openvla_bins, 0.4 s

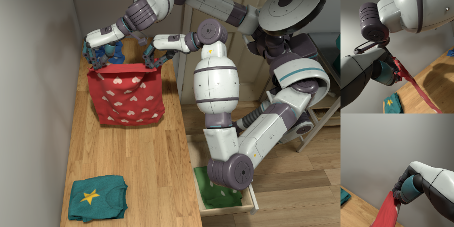R -277 -181 1005, -37 62 69, -90 -5 -43, 0, tips 21 43 152, 29 54 152, 7 57 152. L -54 -188 1027, -39 54 75, 92 31 25, 0, tips 20 -55 152, 28 -72 155, 6 -70 152. Base. Camera 2019, 5 -61 -79

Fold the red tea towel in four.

128 127 128 128 128 128 0 128 128 128 128 128 128 128 128 128 128 128 128 128 128 128 0 128 128 128 128 128 128 128 128 128 128 128 128
